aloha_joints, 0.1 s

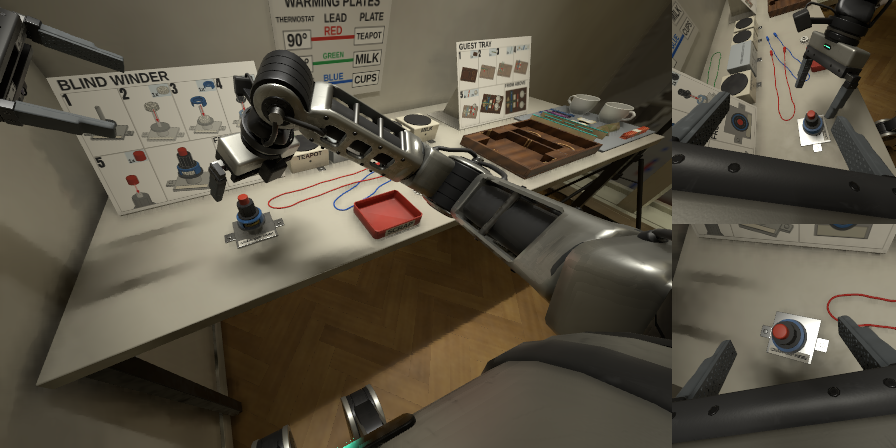R joints 68 22 -55 107 -126 89 42, 502 -4 991, 49 36 -80, 48 -87 -10, 110. L joints 132 -14 138 73 94 107 -145, 538 131 1143, 10 -87 -48, -90 13 -42, 110. Torso joints 360. Camera 115 -29 1235, 65 -26 -71, -37 -93 0
[2.299, -0.251, 2.402, 1.280, 1.641, 1.869, -2.535, 1.00, 1.188, 0.378, -0.962, 1.863, -2.205, 1.562, 0.733, 1.00, 0.360]

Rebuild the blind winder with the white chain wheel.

[2.299, -0.251, 2.402, 1.280, 1.641, 1.869, -2.534, 1.00, 1.238, 0.338, -1.026, 1.830, -2.239, 1.588, 0.764, 1.00, 0.359]
